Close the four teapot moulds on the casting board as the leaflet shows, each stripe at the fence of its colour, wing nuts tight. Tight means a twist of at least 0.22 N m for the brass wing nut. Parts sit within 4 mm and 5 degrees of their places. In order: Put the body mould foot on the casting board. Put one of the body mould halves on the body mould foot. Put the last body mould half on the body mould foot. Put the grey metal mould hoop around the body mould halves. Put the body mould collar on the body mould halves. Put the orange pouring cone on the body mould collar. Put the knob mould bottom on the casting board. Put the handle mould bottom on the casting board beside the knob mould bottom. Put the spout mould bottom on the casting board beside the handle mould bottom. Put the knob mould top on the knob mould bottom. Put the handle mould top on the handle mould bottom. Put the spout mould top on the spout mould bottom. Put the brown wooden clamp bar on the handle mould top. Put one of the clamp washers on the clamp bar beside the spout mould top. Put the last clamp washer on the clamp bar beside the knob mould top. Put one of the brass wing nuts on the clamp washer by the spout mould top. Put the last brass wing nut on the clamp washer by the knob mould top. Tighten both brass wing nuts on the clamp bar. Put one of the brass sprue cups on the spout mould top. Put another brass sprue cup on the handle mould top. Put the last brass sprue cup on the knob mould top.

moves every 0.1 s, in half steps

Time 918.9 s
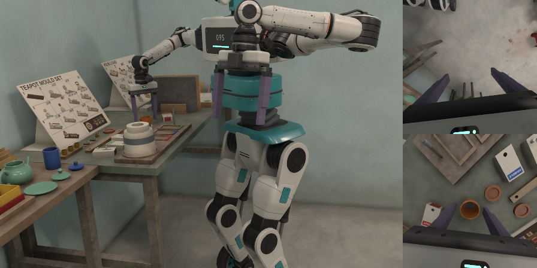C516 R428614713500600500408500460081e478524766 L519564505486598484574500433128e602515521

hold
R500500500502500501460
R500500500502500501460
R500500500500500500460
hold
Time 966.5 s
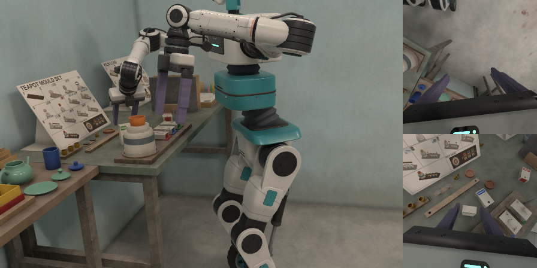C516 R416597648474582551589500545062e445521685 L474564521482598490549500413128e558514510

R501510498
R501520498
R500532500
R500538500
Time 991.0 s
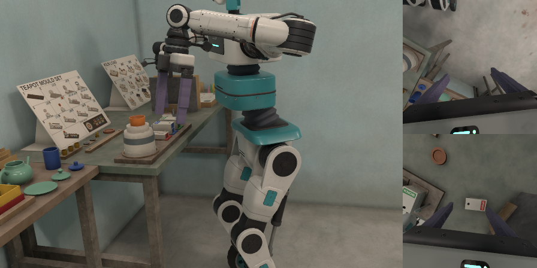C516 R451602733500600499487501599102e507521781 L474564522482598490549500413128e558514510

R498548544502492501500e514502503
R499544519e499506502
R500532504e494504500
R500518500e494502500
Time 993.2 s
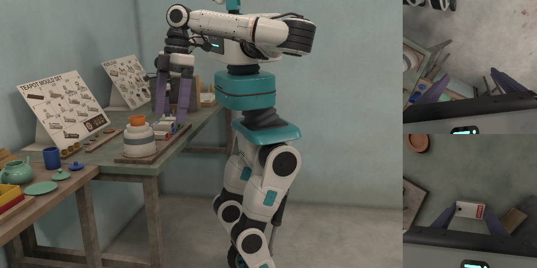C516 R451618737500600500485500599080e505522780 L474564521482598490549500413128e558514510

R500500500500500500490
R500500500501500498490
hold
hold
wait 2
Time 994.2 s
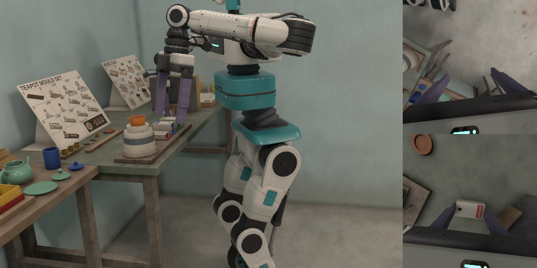C516 R451612737500600500485500599080e507522781 L474564521482598490549500413128e558514510

R500422472500490500500
R499424446500482500500
R499444423501474498500
R499464408501468498500
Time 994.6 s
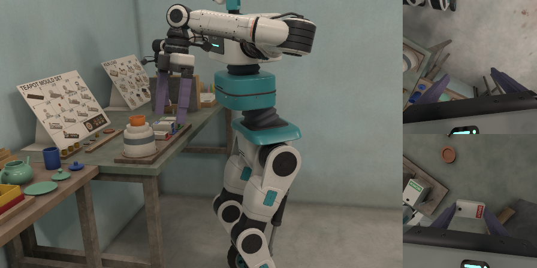C516 R451597726500600501472499596080e502522780 L474564521482598490549500413128e558514510

R497472401500464500500
R498474399498464499500
R498480399498464499500e402498454
R498488399500464500500e401492445
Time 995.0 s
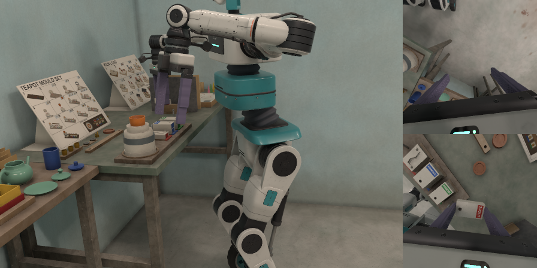C516 R450592704500600501447499585080e482523772 L474564521482598489549500413128e558514510

R498498397500464500500
R498508397498464499500
R497514396498464499500
R498516399498464499500
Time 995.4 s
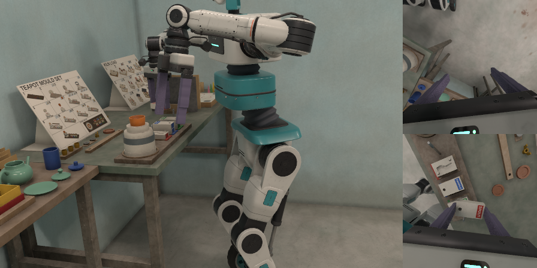C516 R450593682500600501426499567080e461524755 L474564522482598489549500413128e558514510

R498516399498464499500
R498514397497462501500
R498514397499462502500e450504400
R497516401499464502500
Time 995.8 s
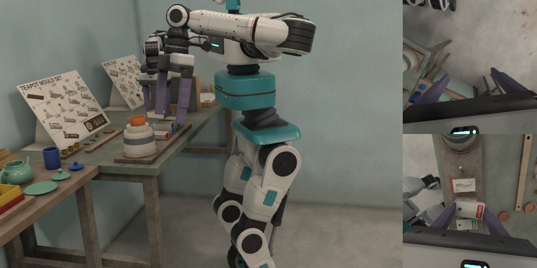C516 R450596659500600502410499544080e448526733 L474564522482598489549500413128e558514510

R496522413498470499500
R498530431498476499500
R500530461497486501500
R501526487
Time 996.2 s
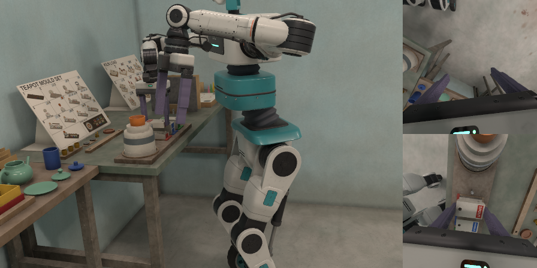C516 R449602644500600502404500527080e444529718 L474564521482598490549500413128e557514510

R500514500
R499504502
hold
hold
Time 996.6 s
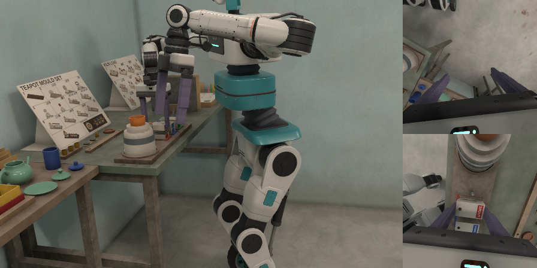C516 R449604644500600501404500527080e444530719 L474564521482598490549500413128e558514510

R499504502
R499510502
R499514502
R499516502
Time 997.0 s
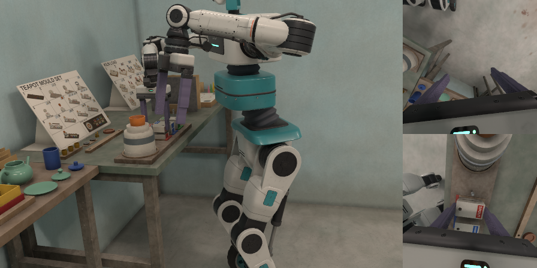C516 R449606645500600501404500527080e444531719 L474564521482598490549500413128e558514510

R500516500
R500512500
R500506500
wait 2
R500502500500500500511
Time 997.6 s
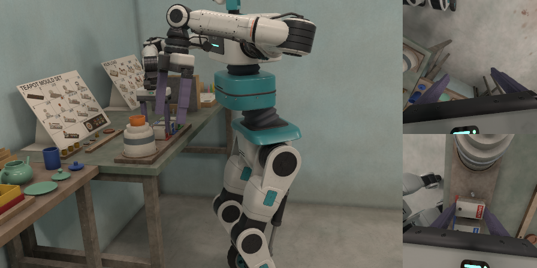C516 R449608645500600501404500527080e445532719 L474564521482598490549500413128e558514510

hold
hold
hold
hold
hold
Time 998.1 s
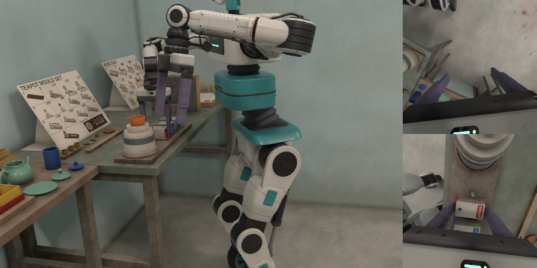C516 R449609645500600501404500527091e445533719 L474564521482598490549500413128e558514510

R500488500
R500474500500500500460
R491458501500500500460
R479452505500500500460
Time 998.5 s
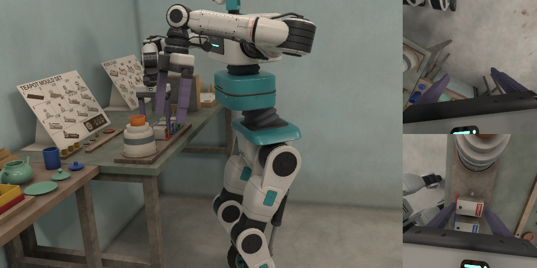C516 R449603645500600500404500527091e444530719 L474564521482598490549500413128e558514510

R446466512
R414488519500500500463
R402500523
R400502522
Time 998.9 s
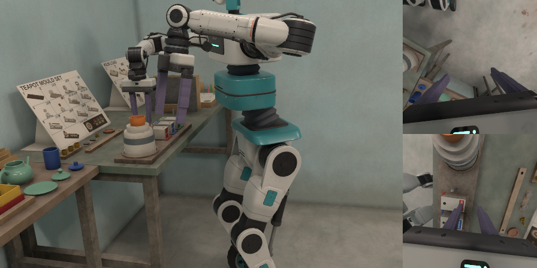C516 R433599648500600500404500527046e445528722 L474564521482598490549500413128e558514510

R400502522
R400504522
R400506522
R400508520
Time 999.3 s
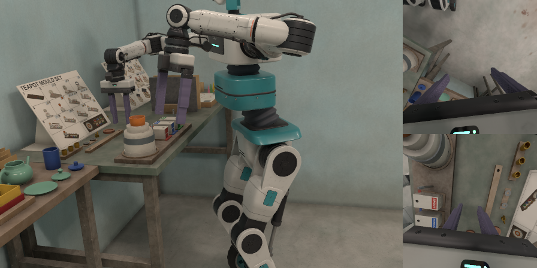C516 R411600653501600500404501527046e444528720 L474564521482598490549500413128e558514510

R407514520
R419524516
R446544512
R474556505
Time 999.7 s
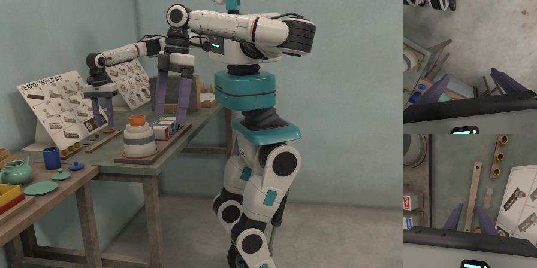C516 R394605657501600500404501527046e443530712 L474564521482598490549500413128e558514510

R491550501
R498534499
R500516500
R500506500
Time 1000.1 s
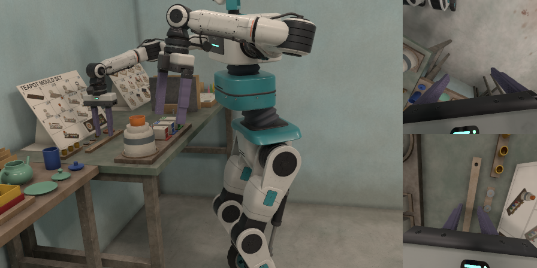C516 R393613657500600501404500527046e444534711 L474564521482598490549500413128e558514510

hold
hold
R501512498498502499500
R501522498
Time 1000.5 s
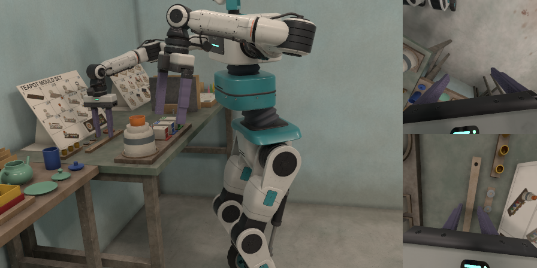C516 R393615657500600500404500528046e444535711 L474564521482598490549500413128e558514510

R501528498
R501526498
R501516498
hold
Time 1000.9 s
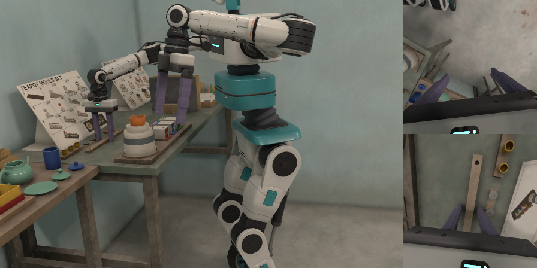C516 R393619656500600500404500528046e444537710 L474564521482598490549500413128e558514510

R500500500
R500500500500500500460
R499500502500500500460
R500500500500500500460
hold
R500500500500500500465
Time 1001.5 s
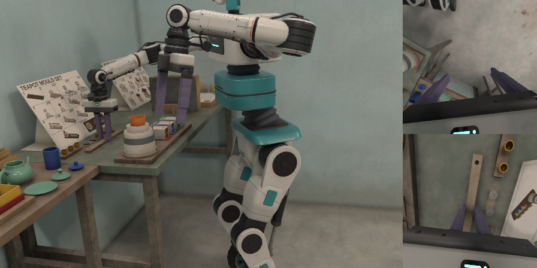C516 R393619657500600500404500528023e444537710 L474564521482598490549500413128e558514510

hold
hold
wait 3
R500488500
R500472500
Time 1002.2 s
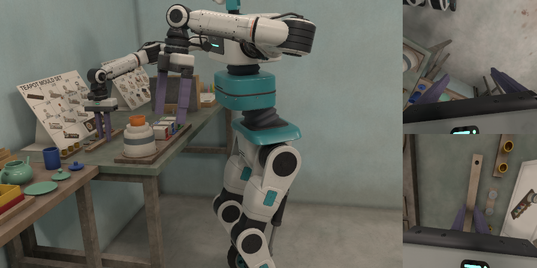C516 R393617657500600500404500528023e444537710 L474564521482598490549500413128e558514510

R501448498
R508430501
R529424502
R555430506e502458546
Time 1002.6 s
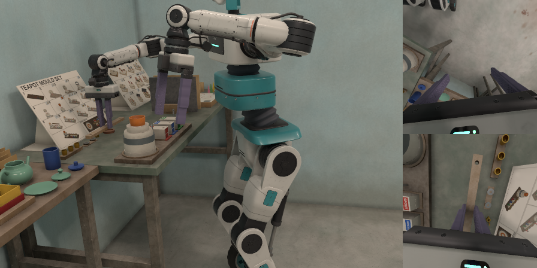C516 R397603657499600499404500528023e444530715 L474564521482598490549500413128e558514510

R580450509
R597470509
R603482509
R603484509
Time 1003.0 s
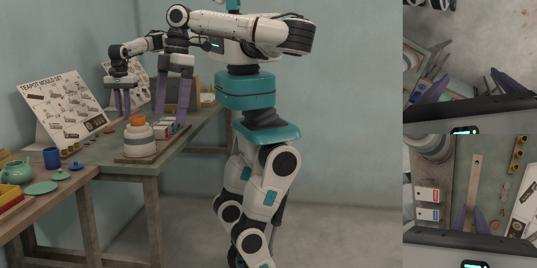C516 R418596659499600500404499528023e446525728 L474564521482598490549500413128e558514510

R603484509
R603484509
R603484509
R603484509
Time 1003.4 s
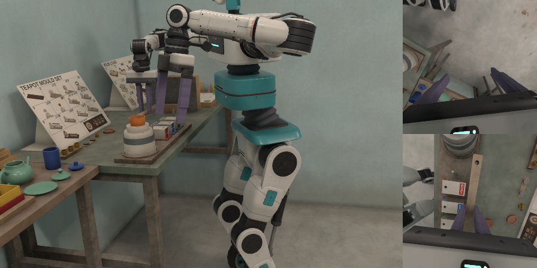C516 R440592661499600499404499528023e449524736 L474564521482598490549500413128e558514510

R595490508
R583498508
R552510505
R521518501
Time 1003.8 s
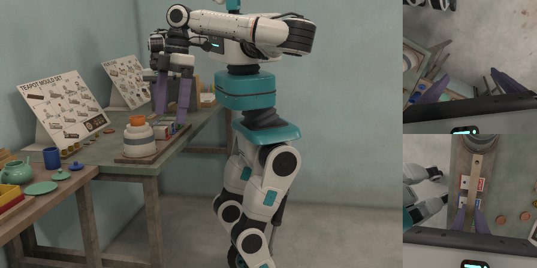C516 R454593663500600500404500528023e450525738 L474564521482598490549500413128e558514510

R504514500
hold
hold
hold
R500506500
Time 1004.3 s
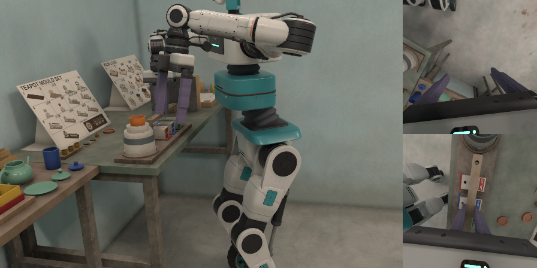C516 R455594662500600500404500528023e450525738 L474564521482598490549500413128e558514510

R500512500
R500518500
R500520500
R500520500e500502500
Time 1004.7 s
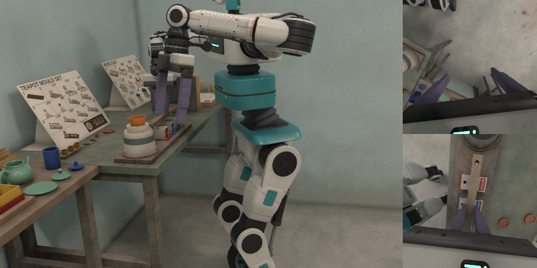C516 R455598663500600500404500528023e450527738 L474564521482598490549500413128e558514510

R500520500
R500520500
R500522500
R500518500
